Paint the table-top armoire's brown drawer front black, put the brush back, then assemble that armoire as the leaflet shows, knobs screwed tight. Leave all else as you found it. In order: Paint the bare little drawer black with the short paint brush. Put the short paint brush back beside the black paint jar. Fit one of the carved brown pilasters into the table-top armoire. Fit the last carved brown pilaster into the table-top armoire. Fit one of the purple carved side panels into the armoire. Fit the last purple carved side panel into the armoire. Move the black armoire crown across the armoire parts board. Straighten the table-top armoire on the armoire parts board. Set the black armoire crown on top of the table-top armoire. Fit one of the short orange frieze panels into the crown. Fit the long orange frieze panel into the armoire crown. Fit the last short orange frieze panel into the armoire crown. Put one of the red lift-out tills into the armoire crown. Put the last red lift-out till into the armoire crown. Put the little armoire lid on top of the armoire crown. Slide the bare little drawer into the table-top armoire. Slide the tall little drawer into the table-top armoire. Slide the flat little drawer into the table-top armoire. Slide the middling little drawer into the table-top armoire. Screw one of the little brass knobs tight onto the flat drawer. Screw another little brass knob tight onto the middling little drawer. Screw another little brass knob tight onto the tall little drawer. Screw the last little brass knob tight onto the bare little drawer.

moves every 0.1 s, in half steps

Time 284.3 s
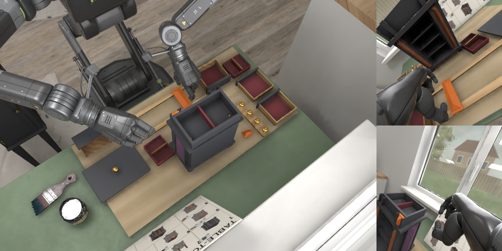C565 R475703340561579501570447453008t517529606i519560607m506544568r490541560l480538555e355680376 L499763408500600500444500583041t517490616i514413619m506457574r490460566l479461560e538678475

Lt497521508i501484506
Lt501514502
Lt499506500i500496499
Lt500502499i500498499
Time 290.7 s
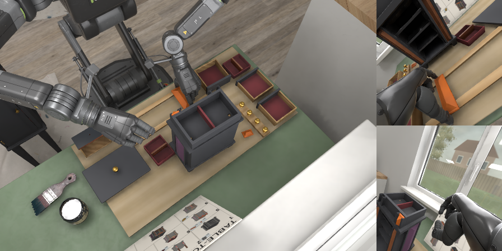C565 R475703340561579501570447453008t517529606i519560607m506544568r490541560l480538555e355680376 L499774408500600499448501585070t515512623i515398624m506457574r490460566l479461560e539685473

Lt500486503
Li500511503m500500497r500500497
Lm500500497r500500497l501500498
hold
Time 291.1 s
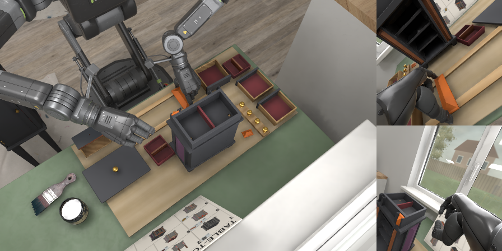C565 R475703340561579501570447453008t517529606i519560607m506544568r490541560l480538555e355680376 L499774408500600499448501586069t515511623i515398624m506457570r490460563l479461557e539685473

Lm500500497r500500497l500499498
Lm500500497r500500497l500500498
hold
Lm500500497r499499498l500499498
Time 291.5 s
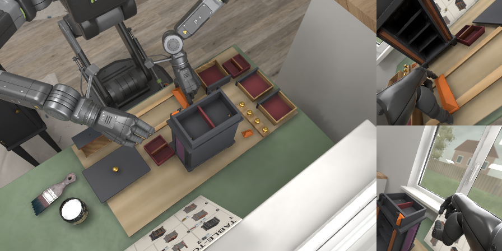C565 R475703340561579501570447453008t517529606i519560607m506544568r490541560l480538555e356680376 L499774408501600499448501586069t515511623i515398625m506456567r491460559l479460554e539685473

hold
Lt500492502i500508502m500499498l501501500
Ll501501500
hold
